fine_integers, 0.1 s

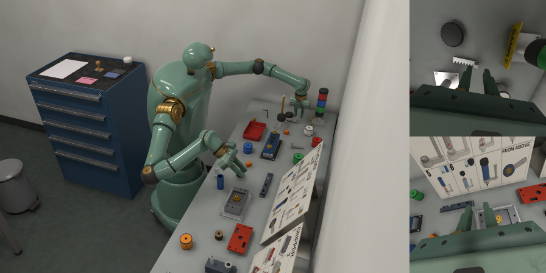R 502 -353 159, 74 0 -67, 0 -100 0, 26. L 634 343 59, 2 6 -100, 99 -14 1, 26. Base. Camera 800 -1416 1157, -33 74 -59, 92 38 -4
50235,-35250,15909,-28714,49,-12716,2584,63403,34312,5939,-23501,-20380,-875,2572,0,0,0

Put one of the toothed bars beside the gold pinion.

50230,-35240,15911,-28714,50,-12718,2584,63142,34902,4578,-23493,-20380,-925,2572,2,3,0
